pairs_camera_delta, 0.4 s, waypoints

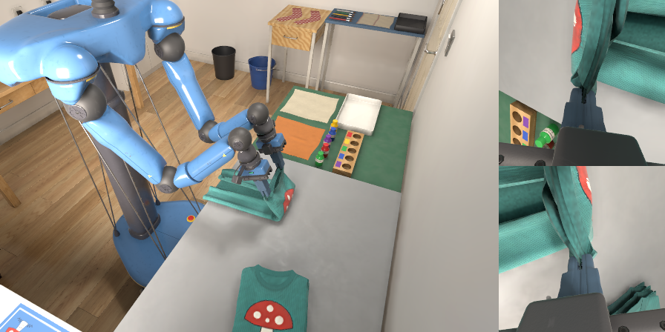R 57 89 1124, 39 77 51, 84 -7 -54, 3. L 116 -8 1229, 39 77 50, -84 7 54, 3. Base. Camera 958, 1 -73 -68

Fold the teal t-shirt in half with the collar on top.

R: position x=+1 y=+2 z=+0 grip=-3 | L: position x=+1 y=+1 z=+0 grip=-3 | base forward=-85 left=-2 turn_left=+0.0
